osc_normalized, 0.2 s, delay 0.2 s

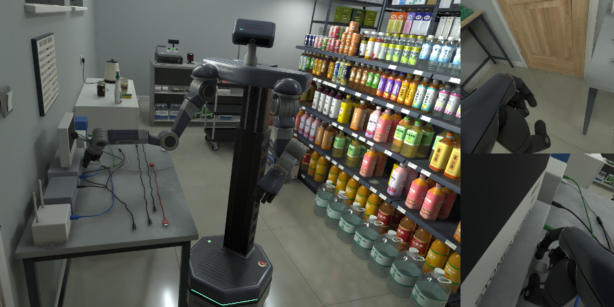R 459 -615 34, 22 -26 -94, -72 -70 2, 13, tips 18 28 106, 22 66 109, 7 46 62, -10 44 56, -22 42 51. L 443 268 154, 1 -34 -94, -100 -1 -1, 12, tips 18 -28 107, 17 -67 108, 6 -43 74, -10 -40 66, -21 -39 60. Base. Camera 1456 631 752, -84 -40 -37, -47 88 10

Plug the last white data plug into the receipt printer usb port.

[-0.053, 0.054, 0.069, 0.000, 0.000, 0.000, 0.74, 0.000, 0.000, 0.000, -0.010, -0.001, -0.004, 0.000, -0.008, 0.031, 0.000, -0.013, 0.016, 0.002, -0.005, 0.017, 0.000, 0.000, 0.000, 0.000, 0.000, 0.000, 0.74, 0.000, 0.000, 0.000, 0.000, 0.000, 0.000, 0.000, 0.000, 0.000, 0.000, 0.000, 0.000, 0.000, 0.000, 0.000, 0.000, 0.000, 0.000]
